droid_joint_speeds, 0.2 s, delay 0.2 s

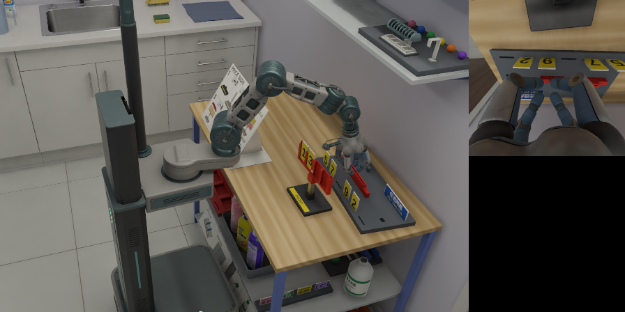R joints 11 18 24 91 -4 50 -63, 648 -246 982, 23 -8 -97, 77 62 13, 24, tips 0 -21 157, 21 0 157, 0 21 157, -21 0 157. Torso joints 592. Base. Camera -338 -1370 2093, 32 73 -61, 93 -38 4

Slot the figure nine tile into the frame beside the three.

[0.02, -0.02, 0.12, -0.11, -0.02, 0.04, 0.03, 0.85, 0.000, 0.000, 0.000, 0.000, 0.000, 0.000, 0.000, 0.000, 0.000, 0.000, 0.000, 0.000, 0.000, 0.000, 0.000, 0.00]
